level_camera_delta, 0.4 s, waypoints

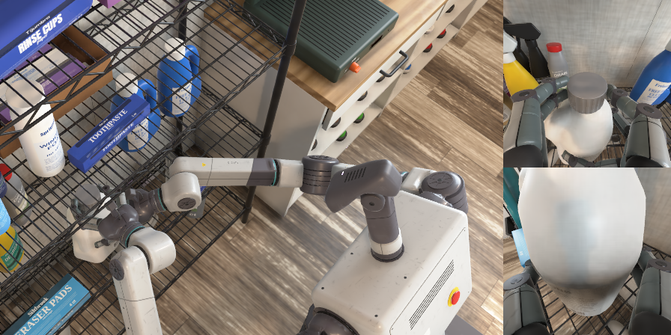R -221 1409 659, -92 32 -22, -23 0 97, 111, tips 0 -66 146, 12 62 147, -12 61 147. L -226 1278 652, -70 27 67, 69 0 72, 51, tips 0 34 145, 12 -33 146, -12 -34 146. Camera 1517, 10 85 51, 99 -12 0

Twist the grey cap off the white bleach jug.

R500500500500500500485t500528503i500473502m500472501 L499501499499519500506t500502500i500498500m500498500
